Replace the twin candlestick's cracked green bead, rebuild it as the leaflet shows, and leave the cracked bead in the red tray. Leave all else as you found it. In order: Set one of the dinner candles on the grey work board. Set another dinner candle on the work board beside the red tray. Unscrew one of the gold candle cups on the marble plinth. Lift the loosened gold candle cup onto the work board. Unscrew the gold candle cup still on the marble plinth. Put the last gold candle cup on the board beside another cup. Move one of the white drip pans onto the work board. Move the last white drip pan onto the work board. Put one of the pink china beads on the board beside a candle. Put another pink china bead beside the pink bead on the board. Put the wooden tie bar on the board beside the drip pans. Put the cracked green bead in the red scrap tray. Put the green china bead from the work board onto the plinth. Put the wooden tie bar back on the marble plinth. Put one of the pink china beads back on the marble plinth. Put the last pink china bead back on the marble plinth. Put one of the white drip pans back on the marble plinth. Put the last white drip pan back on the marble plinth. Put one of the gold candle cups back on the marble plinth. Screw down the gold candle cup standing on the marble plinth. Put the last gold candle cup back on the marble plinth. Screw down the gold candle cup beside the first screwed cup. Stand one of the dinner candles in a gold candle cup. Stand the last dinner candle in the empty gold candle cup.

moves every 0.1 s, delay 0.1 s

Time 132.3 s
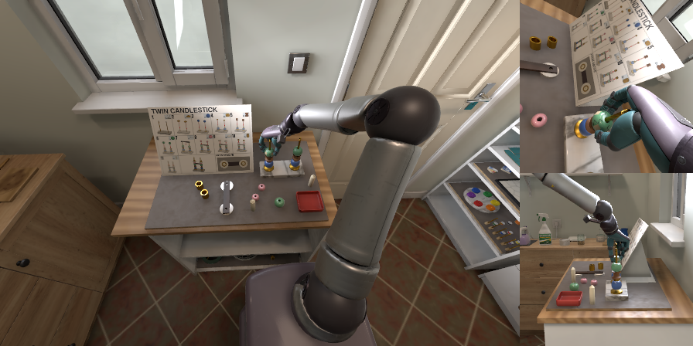C552 R510651396500600499416500554034t515521624i524570625m506570625r490541561l479540555e556551314 E496552

R500464499r500501497l500501498
R500453499
R500446499
R500442499r500501498l500501498
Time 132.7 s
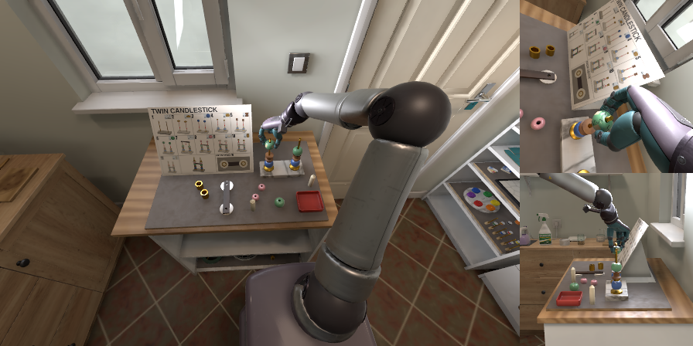C552 R510639397500600500416500554033t515522624i524570625m507570625r490541558l478541553e554547310 E496552

R505451494
R516471483
R529497470500501500500
R540522458500502500500
